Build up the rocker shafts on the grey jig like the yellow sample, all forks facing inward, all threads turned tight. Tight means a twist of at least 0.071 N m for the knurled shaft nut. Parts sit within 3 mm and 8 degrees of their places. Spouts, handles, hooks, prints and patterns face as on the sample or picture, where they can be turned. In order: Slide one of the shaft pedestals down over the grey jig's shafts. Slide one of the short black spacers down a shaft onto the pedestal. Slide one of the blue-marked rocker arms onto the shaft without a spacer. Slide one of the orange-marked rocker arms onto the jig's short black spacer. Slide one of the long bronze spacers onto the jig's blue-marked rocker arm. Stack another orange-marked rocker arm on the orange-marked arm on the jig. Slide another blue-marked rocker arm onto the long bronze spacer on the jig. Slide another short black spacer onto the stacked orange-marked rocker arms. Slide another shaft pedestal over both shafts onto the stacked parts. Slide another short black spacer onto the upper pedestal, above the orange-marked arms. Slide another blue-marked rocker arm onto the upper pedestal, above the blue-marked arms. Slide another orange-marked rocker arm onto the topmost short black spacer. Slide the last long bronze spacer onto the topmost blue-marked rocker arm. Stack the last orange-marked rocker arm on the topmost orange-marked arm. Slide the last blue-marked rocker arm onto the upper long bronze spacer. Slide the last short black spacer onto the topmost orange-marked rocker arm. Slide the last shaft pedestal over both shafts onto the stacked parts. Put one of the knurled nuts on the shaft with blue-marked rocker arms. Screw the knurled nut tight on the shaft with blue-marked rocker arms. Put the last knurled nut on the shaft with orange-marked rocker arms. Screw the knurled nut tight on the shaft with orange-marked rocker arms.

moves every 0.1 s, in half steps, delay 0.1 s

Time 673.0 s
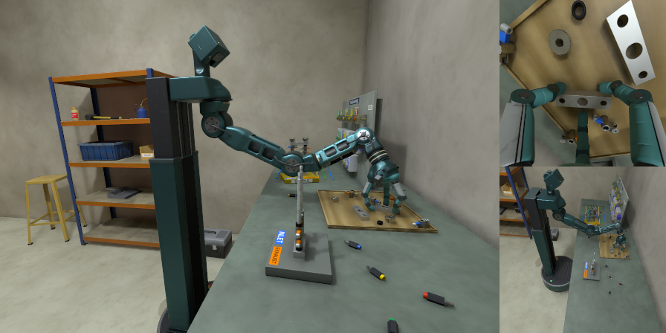C513 R617582440510600498462505592060t500462652i533519652m467519653e545549474

R502470498
R500450500
R498422500
R498400500
R500386500501500504500
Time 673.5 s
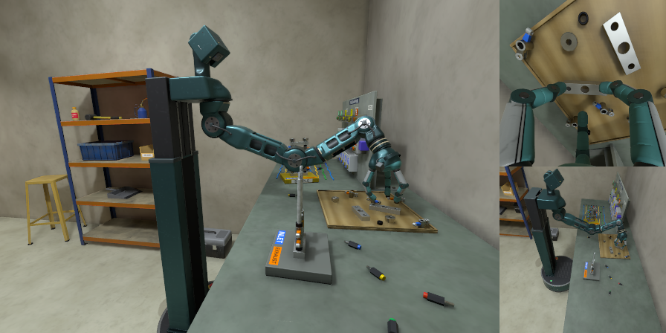C513 R617570440510599498462505592060t500462652i533519652m467519653e548543473

R500414500502500509500
R500476500503498515500
R502540498501498514500
R504588499501500508500
R502606500
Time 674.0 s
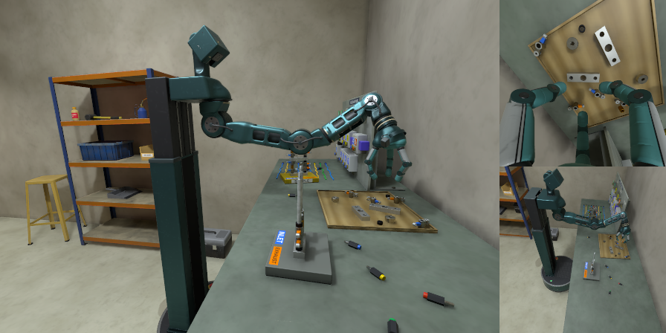C513 R617557439501600500461501592060t500462652i533519652m467519653e553529472

R500592500
R500560500
R500526500
hold
hold
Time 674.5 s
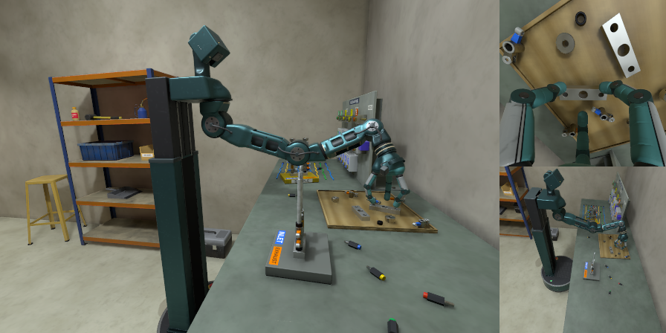C513 R617577439500600500461500592060t500462652i533519652m467519653e550539473

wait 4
R500506500t500502499i497498499m503498499
R500514500t500511497i487492496m514492496
R498522502t500502499i497498499m504498499
R498524502502502500500t500510498i487493496m513493496
R500522500t500496502i505503502m494503502
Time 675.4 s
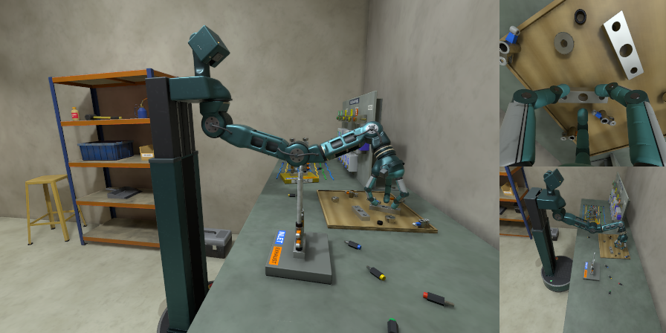C513 R617580439500600500461500592043t500469650i525515650m475514650e549540473

R500516500500500500500
R498510500m491505503
R500504500
hold
hold
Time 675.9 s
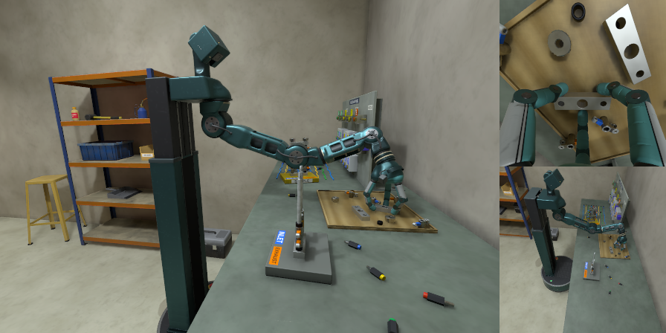C513 R617583439500600501462499592053t500465652i530517652m470518652e549542473

Rt500503500i498499500m503498500
Rt500508500i493496500m508496500
Rt500512500i490494500m511494500
Rt500501500i499499500m502499500
Rt500504498i495497498m506496497
Rm505497497
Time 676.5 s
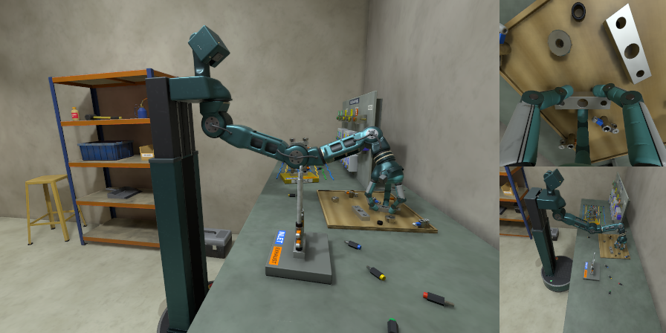C513 R617583440500600501462499592037t500473653i523513652m476514653e549542473

Rt500505499i495497499m506496498
hold
hold
hold
hold
hold
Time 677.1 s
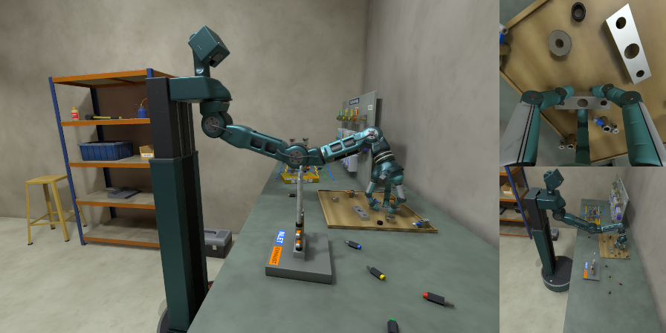C513 R617583440500600501462499592035t500475652i522513652m477513652e549542473

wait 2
R500498500
R500486500
R498468500
R491432492500506500500
R477404480500516498500
R451410454501532494500
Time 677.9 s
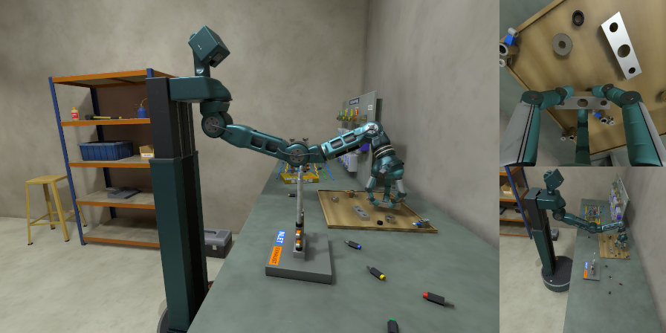C513 R616576439500600500464499593035t500475652i522513652m477513652e550539472

R427442434503546492500
R415476419505554495500
R414498417504554499500
R426516429504546501500
R443522447502536502500
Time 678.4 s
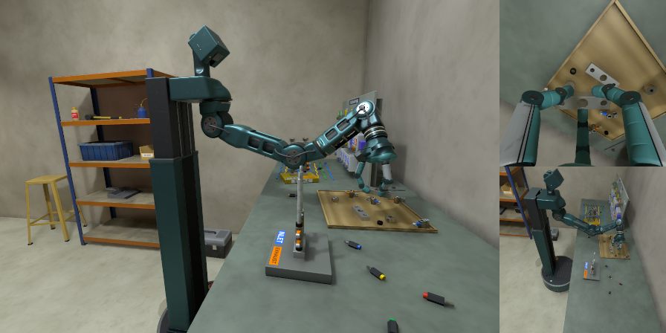C513 R596563419506600502508498600035t500475652i522513652m477513652e543541459

R469516470501520504500
R492504490
R500500500500500500500
hold
hold
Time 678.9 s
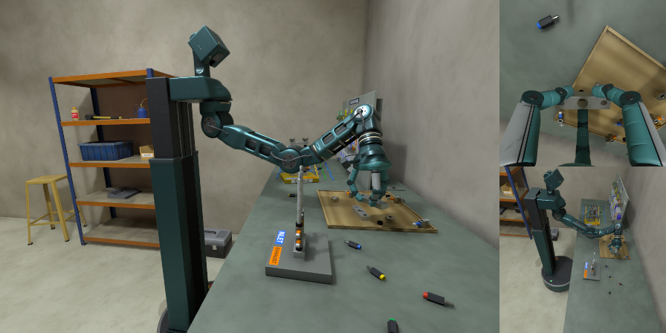C513 R590566414505600502521497598035t500475652i522513652m477513652e542542457

R500498500
R500494500
R500488500e500488500
R500478500e500478502
R500470500e500470502
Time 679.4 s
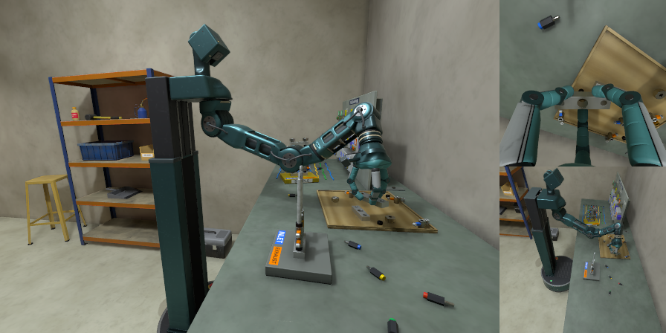C513 R590563414505600502521497598035t500475652i522513652m477513652e542540457

R500464502e500464502
R500456502e500456500
R500448500e502452500
R500448500e502452498
R498452500e502454500
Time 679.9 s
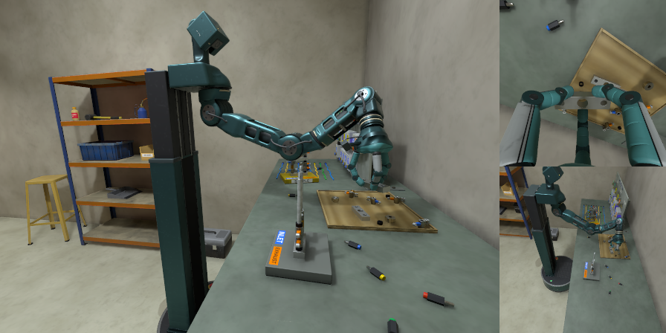C513 R590552414505600502520497598035t500475652i522513652m477513652e542531457

R498454500e500456500
R500456500e500456500
R500456500e500456500
R500456500e500456500
R500456500e500456500
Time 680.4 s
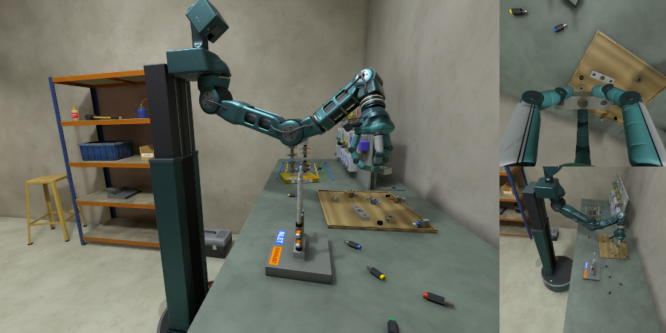C513 R590540414505600502520497598035t500475652i522513652m477513652e542518457

R500456500e502456500
R500458500e500458500
R500460502e500460502
R500458502e500458502
R500456500e500456500
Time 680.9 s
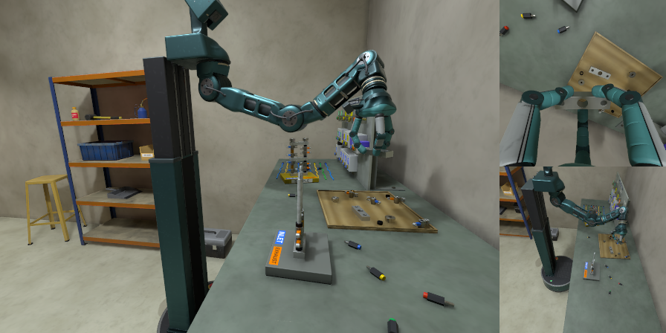C513 R590528414505600502520497598035t500475652i522513652m477513652e542507457

R500454500e500456500
R500454500e500456500
R500456500e500456500
R500458500e500458500
R500460500e500460500
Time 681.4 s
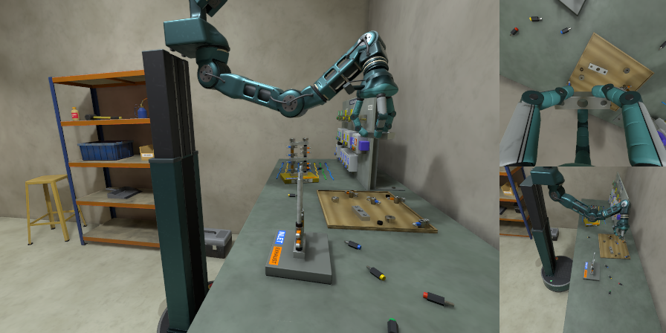C513 R590515414505600502520497598035t500475652i522513652m477513652e542492457

R500460500e500460500
R498460500e500460500
R498458500e500458500
R500456500e500458500
R500458502e502460500
